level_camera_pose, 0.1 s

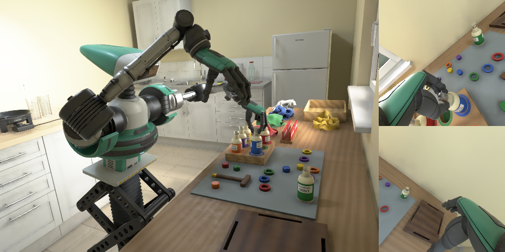R 85 129 694, -1 100 1, 88 1 -47, 96, tips 15 -12 123, 21 106 124, 4 106 125, -13 107 122, -28 104 102. L 267 353 1098, 4 100 1, -88 3 47, 13, tips 15 -30 124, 25 -59 126, 6 -57 125, -10 -43 56, -22 -41 51. Base. Camera 509, -2 27 96, 100 8 0
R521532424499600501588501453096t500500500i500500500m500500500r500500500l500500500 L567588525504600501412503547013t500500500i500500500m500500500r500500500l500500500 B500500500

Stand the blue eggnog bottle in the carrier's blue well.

R521532423 L567592525504600501412503547001t503484495i498511496m499506497
